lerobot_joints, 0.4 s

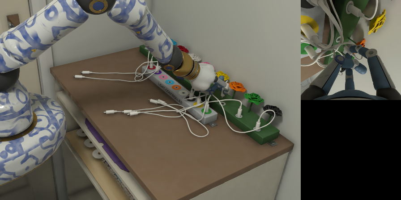R joints 38 45 30 103 22 -19 -42, 708 -158 938, 79 -13 -60, 59 -8 80, 17, tips 0 28 102, 11 -2 144, -11 -1 144. Torso joints 540. Base. Camera -67 -922 1585, 45 70 -55, 85 -52 4
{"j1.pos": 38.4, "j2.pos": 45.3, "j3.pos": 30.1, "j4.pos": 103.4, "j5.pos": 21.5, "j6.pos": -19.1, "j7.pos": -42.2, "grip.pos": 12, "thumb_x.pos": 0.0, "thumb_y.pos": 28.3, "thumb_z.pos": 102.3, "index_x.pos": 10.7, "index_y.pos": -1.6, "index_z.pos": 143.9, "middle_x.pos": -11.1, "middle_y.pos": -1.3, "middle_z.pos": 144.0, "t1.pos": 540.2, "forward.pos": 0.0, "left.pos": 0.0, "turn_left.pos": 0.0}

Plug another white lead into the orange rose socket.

{"j1.pos": 39.3, "j2.pos": 46.8, "j3.pos": 31.4, "j4.pos": 102.6, "j5.pos": 21.0, "j6.pos": -19.8, "j7.pos": -42.7, "grip.pos": 2, "thumb_x.pos": 0.0, "thumb_y.pos": 28.3, "thumb_z.pos": 102.1, "index_x.pos": -7.2, "index_y.pos": -3.0, "index_z.pos": 134.2, "middle_x.pos": 6.9, "middle_y.pos": -2.9, "middle_z.pos": 134.3, "t1.pos": 539.5, "forward.pos": -0.1, "left.pos": 0.1, "turn_left.pos": 0.0}
